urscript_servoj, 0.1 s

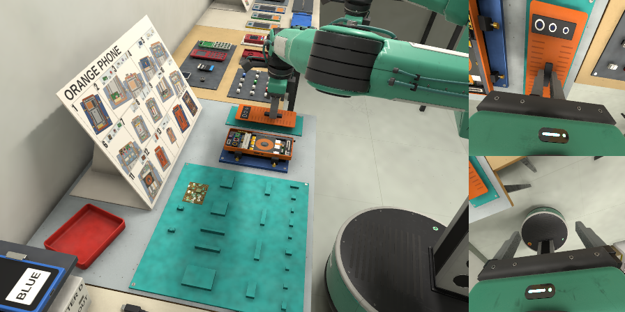R joints 92 36 -79 124 97 -99 88, 440 -105 959, 0 0 -100, 0 -100 0, 110. L joints 102 27 -114 98 98 -70 76, 587 100 835, 0 -1 -100, 16 -99 1, 13. Torso joints 537. Base. Camera 423 982 1406, 23 -73 -64, -94 -34 6
servoj([1.5973, 0.6290, -1.3854, 2.1595, 1.6991, -1.7269, 1.5421]) # right
rq_move(0) # right
servoj([1.7792, 0.4751, -1.9833, 1.7105, 1.7165, -1.2270, 1.3302]) # left
rq_move(225) # left
set_torso([0.537])
set_base([0.000, 0.000, 0.0000])

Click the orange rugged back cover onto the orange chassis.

servoj([1.5976, 0.6284, -1.3854, 2.1600, 1.6992, -1.7270, 1.5430]) # right
servoj([1.8034, 0.5006, -1.9698, 1.7287, 1.7324, -1.2516, 1.3197]) # left
rq_move(255) # left
set_base([0.000, 0.000, -0.0001])
